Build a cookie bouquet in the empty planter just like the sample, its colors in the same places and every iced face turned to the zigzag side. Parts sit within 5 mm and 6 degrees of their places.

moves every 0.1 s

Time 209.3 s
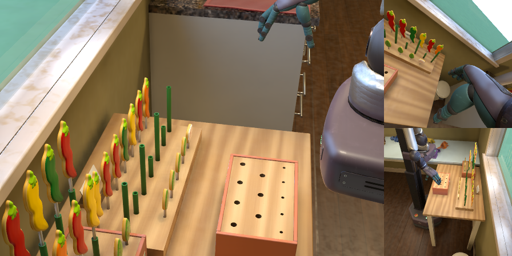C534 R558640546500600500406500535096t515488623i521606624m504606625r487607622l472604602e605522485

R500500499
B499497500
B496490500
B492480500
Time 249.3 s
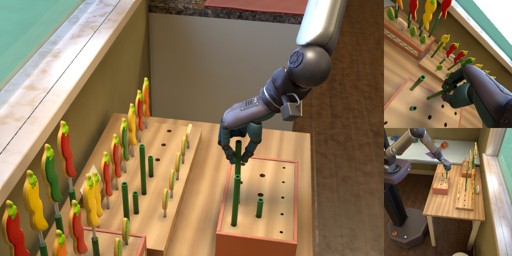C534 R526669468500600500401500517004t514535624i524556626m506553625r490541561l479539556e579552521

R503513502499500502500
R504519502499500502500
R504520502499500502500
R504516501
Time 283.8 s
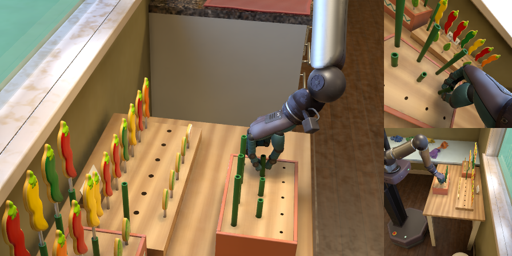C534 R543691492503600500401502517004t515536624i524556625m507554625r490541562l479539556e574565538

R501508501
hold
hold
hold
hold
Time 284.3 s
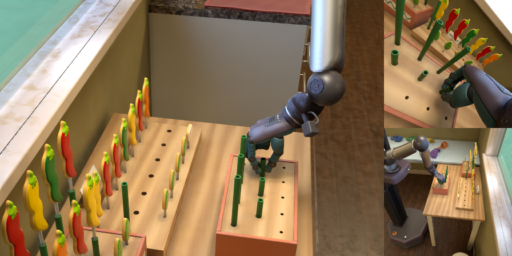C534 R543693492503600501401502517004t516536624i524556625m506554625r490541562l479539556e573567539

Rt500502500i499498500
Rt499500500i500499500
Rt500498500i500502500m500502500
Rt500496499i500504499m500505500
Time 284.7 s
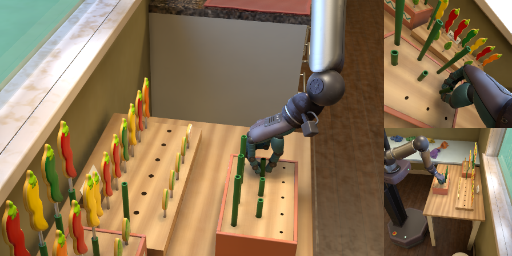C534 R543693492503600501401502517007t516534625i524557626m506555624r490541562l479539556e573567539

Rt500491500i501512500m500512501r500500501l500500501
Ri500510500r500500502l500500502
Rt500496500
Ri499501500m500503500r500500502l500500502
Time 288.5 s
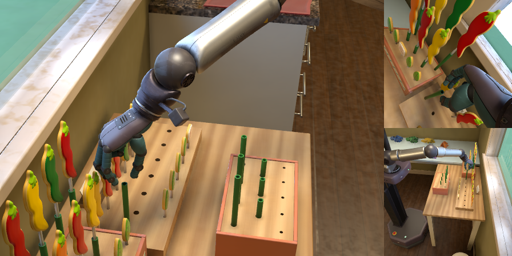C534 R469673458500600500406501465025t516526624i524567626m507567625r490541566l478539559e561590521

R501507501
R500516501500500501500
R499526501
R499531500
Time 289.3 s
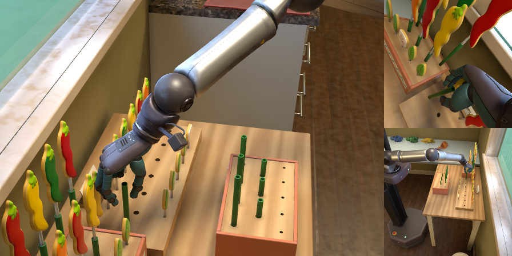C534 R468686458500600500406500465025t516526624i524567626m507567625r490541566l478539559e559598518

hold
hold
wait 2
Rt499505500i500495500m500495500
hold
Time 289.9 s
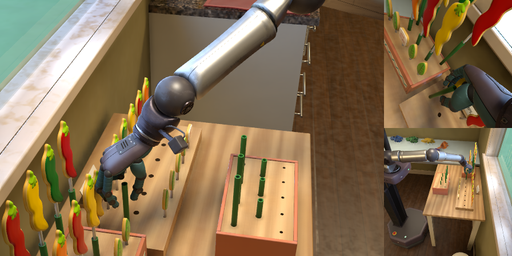C534 R469687458500600500406500465025t516527624i524567626m507567625r490541566l478539559e559599518

Rt500505500i500494500m500495500
Rt500504500i500494500m500495500
Rt500504500i500494500m500495500
Rt500504500i500494500m500495500
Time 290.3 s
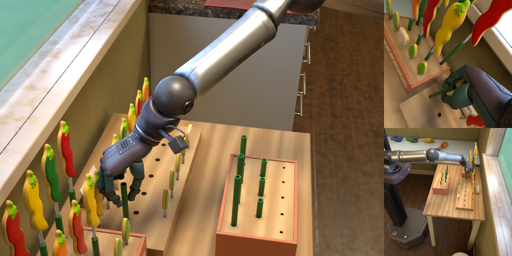C534 R469687458500600500406500465010t515533624i524558626m507559625r490541566l478539559e559599518

Rt500504500i500494500m500495500
Rt500499500i500499499m500495500
Rt500499500m500494500
Rt501506498i499495498m500499499
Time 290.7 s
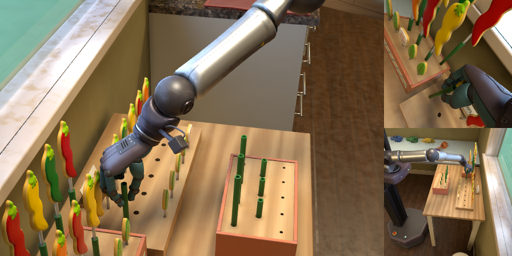C534 R469687458500600500406500465006t515533625i524556626m507553626r490541566l478539559e559599518

R501494501r500500498l501500498
R501484501r500500497
R501469501t501505499i499496499l500500498
R502455501499501500500r500500498l500500498
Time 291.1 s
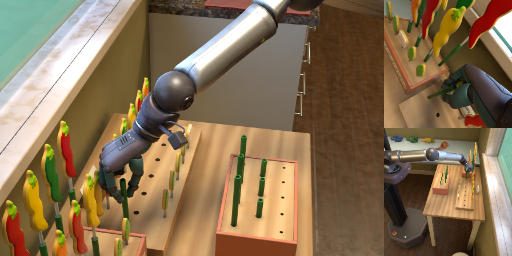C534 R468683458500600500406500465004t514535624i525555626m507553625r490541563l479539557e559597519

R505445503499503500500
R509436506500506500500e510455507
R517435512500509500500e515446510
R526439520500511500500
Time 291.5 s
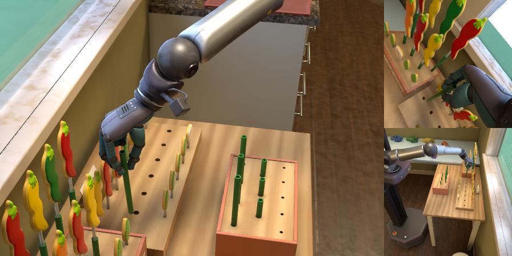C534 R470665459499600500405499470004t514535624i525555626m507553625r491540562l479539556e562583522

R537452528500512500500
R547469536500512500500
R553485541500512499500
R557496543500512499500
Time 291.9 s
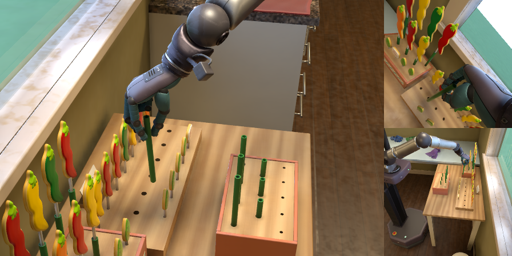C534 R483653469499600500401499483004t514535624i525555626m507553625r491540562l479539556e572564529

R558501544500511499500
R559504545500511499500
R559504545500512499500
R559504545500512499500
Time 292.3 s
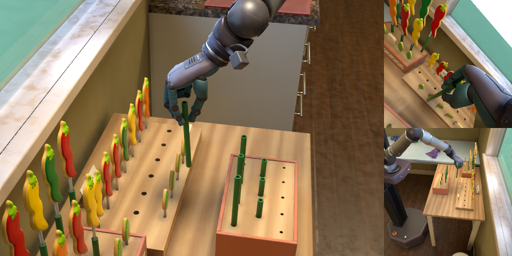C534 R502653483499600500400499495004t514535624i525555626m507553625r491540562l479539556e584550534

R559504544500512500500
R559505544500512500500
R555507541500511499500
R547510536500510499500
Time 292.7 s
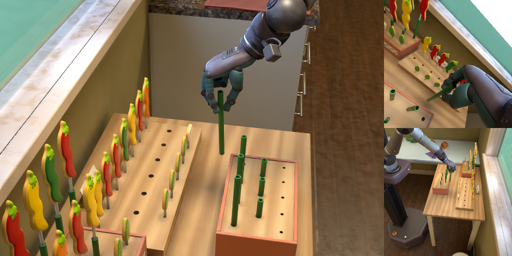C534 R520655496499600500400499509004t514535624i525555626m507553625r491540562l479539556e596540535

R536513527500508499500
R523515517
R513513509500503500500t503504499i498495499r499501499
hold
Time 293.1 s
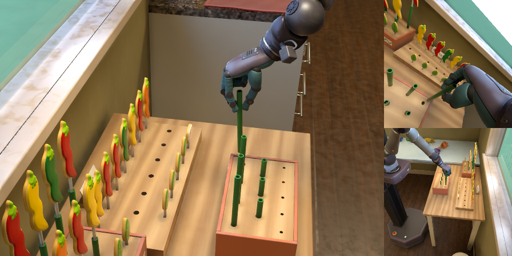C534 R529659503500600500401500515004t514535624i524556626m507553625r490541562l479539556e599538537

R504503502500501500500
hold
hold
hold
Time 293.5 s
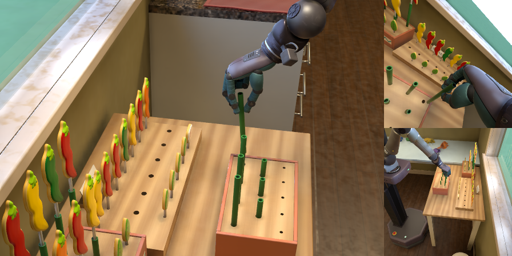C534 R530660503500600500401500516005t515535624i524556627m507553625r490541561l479539556e598539538

R504505500499500503500
R507509497497500506500
R508512496497500506500t501505499
R506512496497500505500
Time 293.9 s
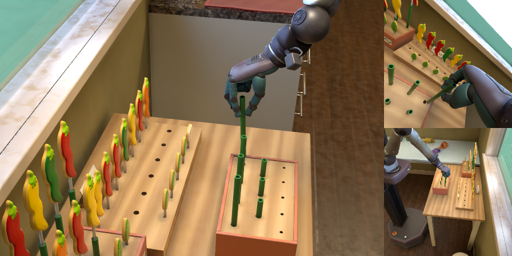C534 R531663502496600498401496516005t515535625i524555627m507553625r490541561l479539556e596541540

R504511498
R502509499
R502507500
R501506500
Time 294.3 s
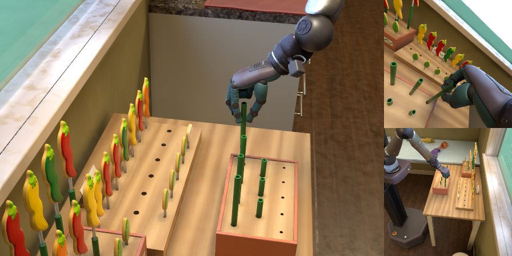C534 R531666502493600496402494517005t515535625i524555627m507553625r490541561l479539556e594545543

R501506501
R501506501
R501504501
hold
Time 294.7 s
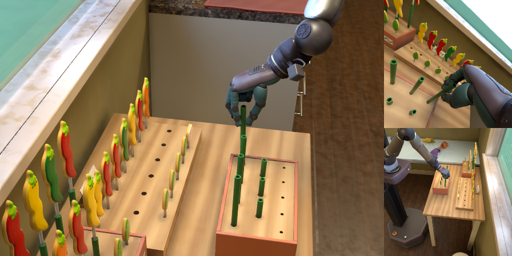C534 R531668502493600496402494517005t515535625i524555627m507553625r490541561l479539556e592547544

hold
Rt500505499
hold
hold
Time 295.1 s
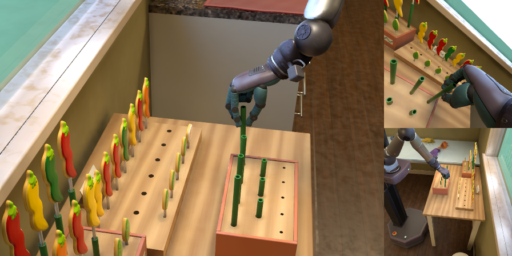C534 R531668502493600496402494517004t514535625i524555627m507553625r490541561l479539556e592547544

R503507501499500501500
R505514502499500503500
R506520502498500504500
R506520502498500504500
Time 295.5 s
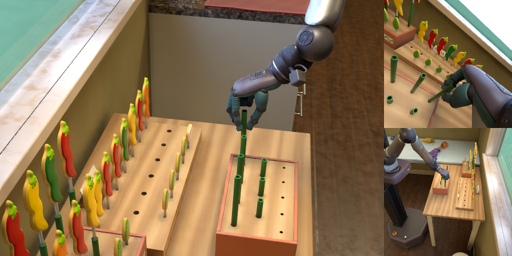C534 R532672502491600496402492517004t514535625i524555627m507553625r490541561l479539556e589551547

R504516501
R503512501
R502507500
hold
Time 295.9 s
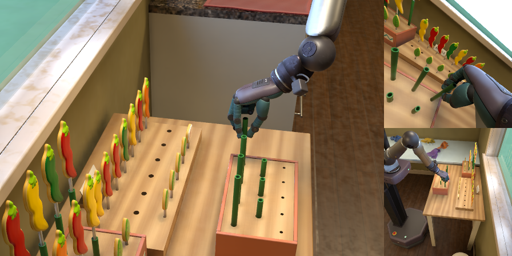C534 R533676502489599494402490517004t514535625i524555627m507553625r490541561l479539556e586556550

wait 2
R501501501t502503499i500496499
Rt501501500i500499500
Rt500499500i500501500m500501500
Rt500497500i500503500m500504500
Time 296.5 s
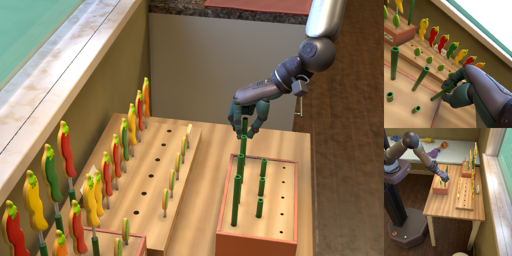C534 R533677502489599494402490517005t514535625i524556627m507554625r490541561l479539556e586557550

Rt500495500i500505500m500506500
Rt501489500i499514499m500512501r500500502l500500502
Rt501494500i499510499r500499503
Ri499506499
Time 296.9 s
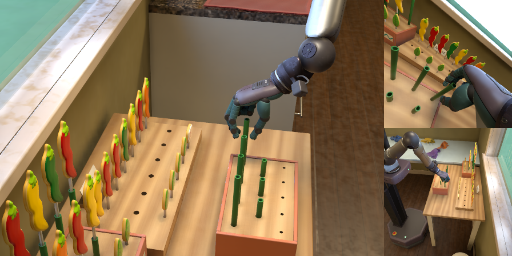C534 R533677502489599494402490517025t515526625i524567626m507565625r490541563l478539557e586557550

Rr500500502l500500502
Ri500499500r500500502
R501498500t500501500l501500501
R501490500l501500501
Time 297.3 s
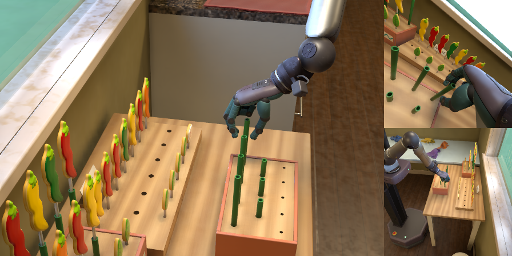C534 R533677502489599494402490517026t515526625i523567626m507567626r490540566l478539559e586557550

R502480500
R502467500
R501456500e533459484
R499447498e542452476
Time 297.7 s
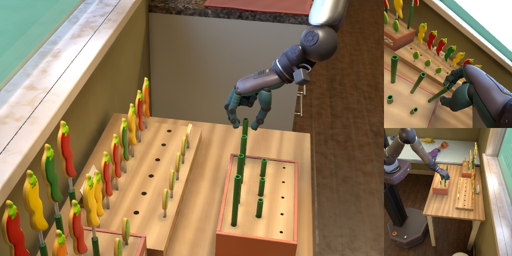C534 R533671502489599494402490517025t515527625i523567626m507567626r490540566l479539560e592548547

R495442496501500499500e546451468
R487445490501500498500e539458462
R476453481501500498500e524472463
R466474473501500498500e496494473
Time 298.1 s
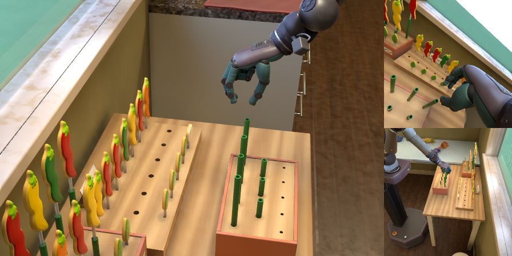C534 R529652500491599496402491517025t515527625i523567626m507567626r490540566l479539560e604534536

R461495470501501498500
R466515474
R476526482501501498500
R487526490
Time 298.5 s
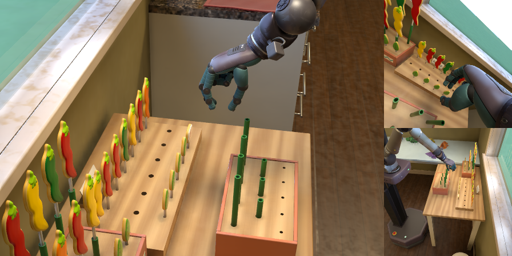C534 R518653492493600497402494517025t515527625i523567626m507567626r490540566l479539560e595539532

R495521496
R499513499
R501506500
hold
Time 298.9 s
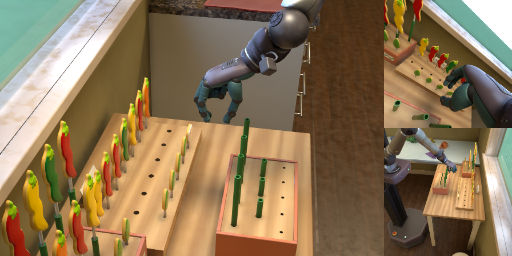C534 R516659490494600497402494518025t515527625i523567626m507567626r490540566l479539560e590543532

hold
hold
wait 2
Rt500496501i500506501m499496497
Rt500484502i498518502m498484486
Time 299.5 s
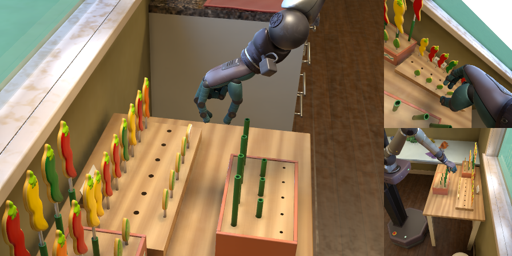C534 R516659490494600497402494518027t515525625i523571626m506564623r490540566l479539560e590544532

Rt500471500i497530500m499477467
Rt500467497i493530497m500484462
Rt500476496i494520496m501495467
hold
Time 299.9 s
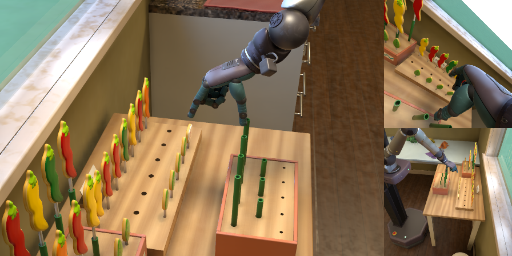C534 R516659490494600497402494518069t515490623i516604624m506544579r490540566l479539560e590544532

Ri498503499m501499492
Rm500499497
hold
hold
R496505496t500515502i500493502
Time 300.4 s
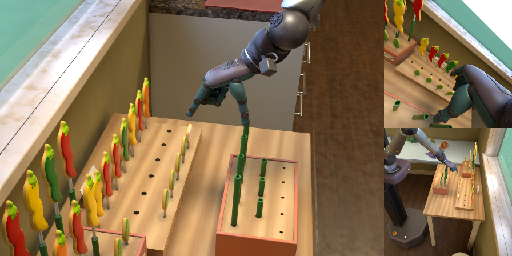C534 R516659490494600497402494518071t515488623i515606624m506543574r490540566l479539560e590544532

R489512491500500499500t500518502i500488502
R480521485t500516501i500488501
R473528480501500498500t500512500i500488500
R468534476501501498500t500514500i500489500
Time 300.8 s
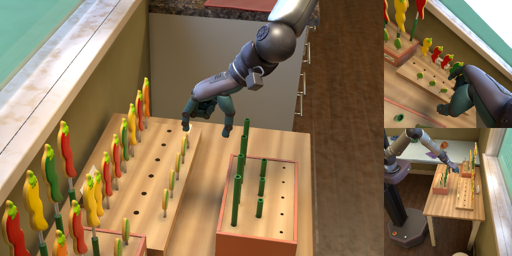C534 R511665487495600497402495518045t515507624i515591626m506543574r490540566l479539560e583550530

R464538473501501498500t500515500i500489500
R463540472501501498500t500512500i500489500
R462540472501501498500t500509500i500489500
R466536475501500498500t500508500i500488500
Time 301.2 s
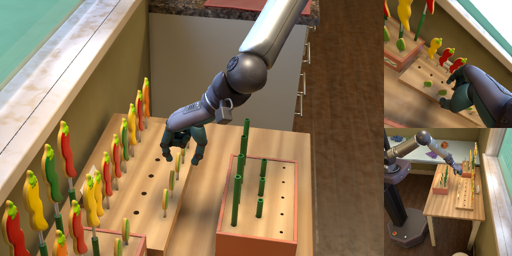C534 R498677478498600499402498519022t515523625i515577626m506543574r490540566l479539560e571564522

R471530479501500498500t501500500i500491500
R479522484t501502499i500495499m500500499r500500499l500500499
R486515489t500503500i500495500m501500500r501500500l500499500
R492508494t500504499i500496499m500500499r500500499l500500499
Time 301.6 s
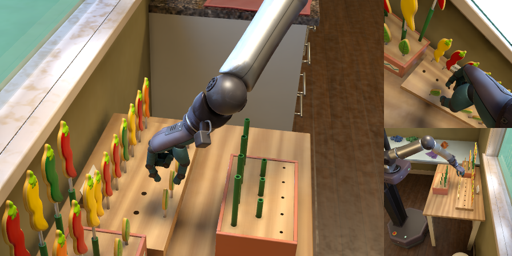C534 R490686472500600500402500519013t515527624i515567626m506543574r490540566l479539559e565575517

R497504497500501500500m500500498r500500498l500500498
Rt500501500m500500501r499500500l501500500
Rt500501500i500498500m500500499r500500499l501500500
Rm500500498r500500499l500501499
Rt499500501i499500501m500500501r500500501l500500501
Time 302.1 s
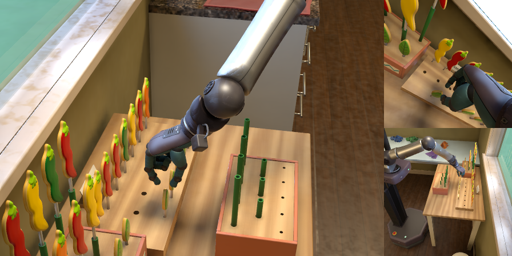C534 R489687471500600500402500519009t516529624i516563625m506543572r490540564l479539558e564577516

R501503501t500502500i500499500m500500501r500500501l500500501
R500511501500499501500t500499500i500501500m500500502r500500502
R499519501i500501500l500500501
R499525501
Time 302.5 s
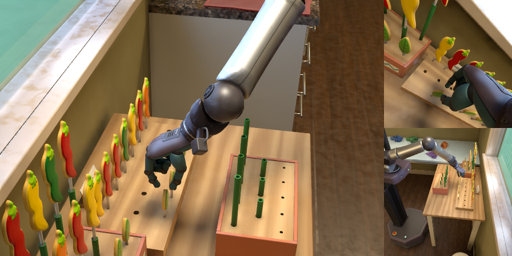C534 R489689471500600500402500519009t515530624i516564625m506543573r490540566l479539559e563579515

R500524500
R501519501
R501512501
hold
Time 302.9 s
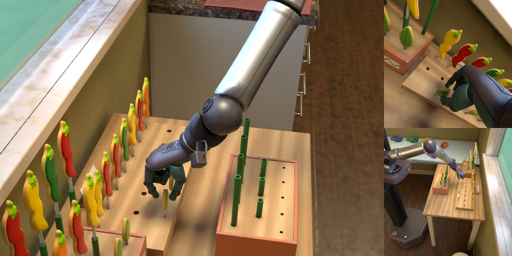C534 R488697471500600500402500519010t515529624i516565625m506543574r490540566l478539560e562584514

hold
hold
hold
Rt500504500i500496500
hold
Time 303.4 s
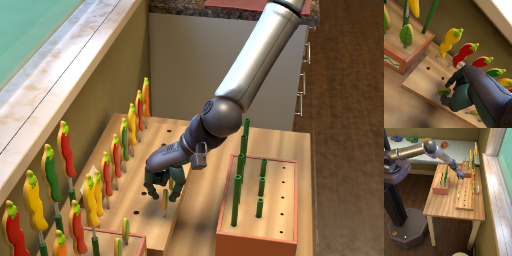C534 R488698471500600500402500519009t515529624i515564625m506543574r490540566l478539560e562584514

R502499500t500504500i500495500
Rt500503500i501495500
Rt500503500i501495500
Rt500503500i501495500
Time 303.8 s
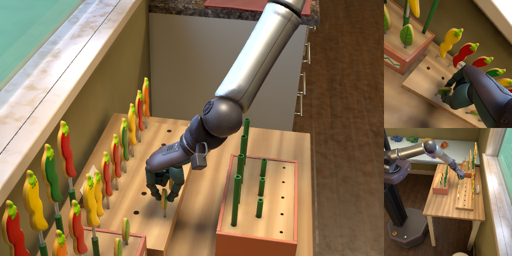C534 R488698471500600500402500519001t515534624i516558626m506543574r490540566l478539560e562584514

Rt500503500i500495500
Rt499500500i500498500
R501499501t500504499i500496498m500500499r500500499l501500499
Ri501496498m500500497r500500497l501500497
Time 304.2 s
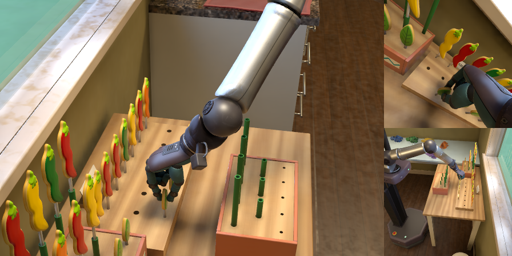C534 R488698471500600500402500519000t515534624i516555626m506543574r490540566l478539560e562584514

R501497501t501507498i501495498
R501488501m500500497r500500497l500500497
R501477500m500500497r500500497e504487506
R502462500t500505499l500501498e507478509
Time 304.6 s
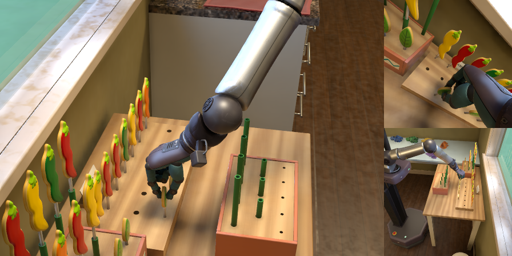C534 R488695471500600500402500519000t515536624i516555625m506543570r490540562l479539556e562582515

R503449500m500501498r500501498
R505438498
R509432496
R516430492
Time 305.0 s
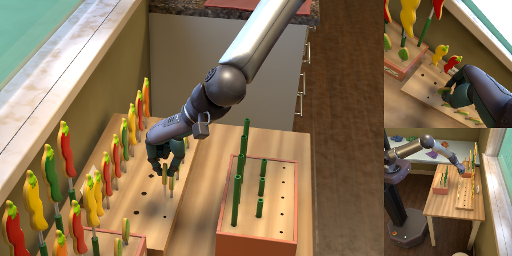C534 R489677471499600500402499519000t515536624i516555625m506544568r490541560l479540555e567571518

R523432489
R532437483
R540444479
R548451474
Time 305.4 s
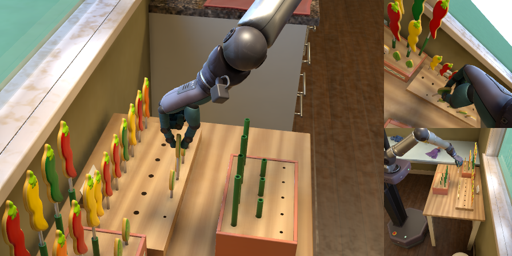C534 R496659467499600500402499519000t515536624i516555625m506544568r490541560l479540555e575556519

R553457472500499499500
R556461471
R558464472
R562469474
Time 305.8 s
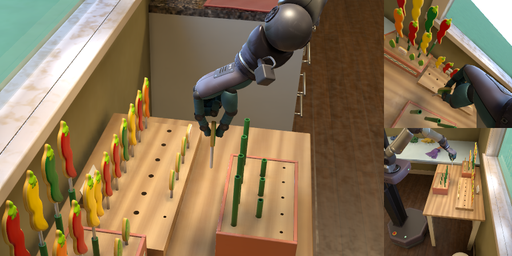C534 R514644456500600500402500518000t515536624i516555625m506544568r490541560l479540555e585545517

R565475476t502505499l500500499
R568487480
R567501485
R556524490
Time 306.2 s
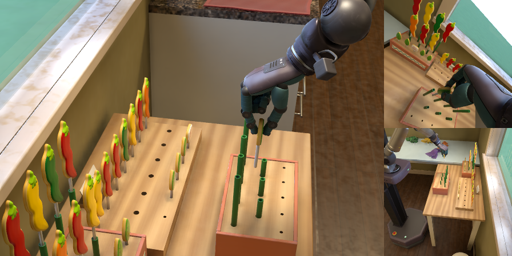C534 R535638448500600500402500518000t516535625i516555625m506544568r490541560l478540554e594537513

R542544494
R525560497
R513567499
R506563500500499500500
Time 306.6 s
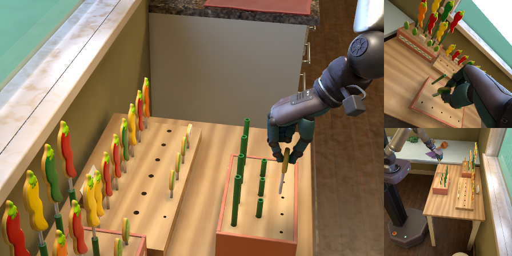C534 R545655447500600500402500518000t516535625i516555625m506544568r490541560l478540554e588542507

R504554501
R503540501
R502528501
R501516501500500500500
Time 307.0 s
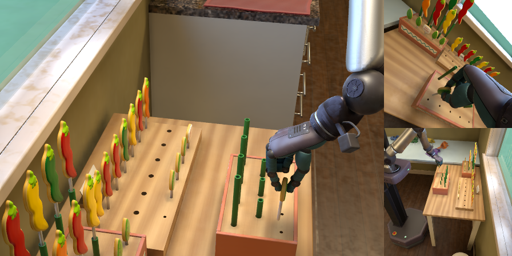C534 R546670447500600500401500517000t516535625i516555625m506544568r490541560l478540554e580551501

hold
hold
Rt500506498
hold
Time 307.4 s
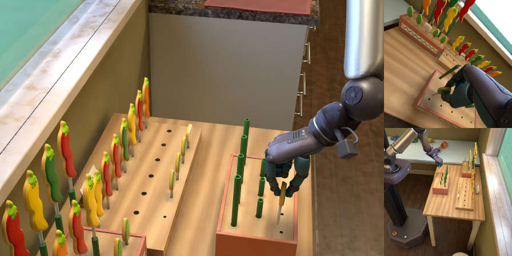C534 R546672447500600500401500517000t516536624i516555625m506544568r490541560l478540554e579552501

hold
R506503501
R509507500
R510510500
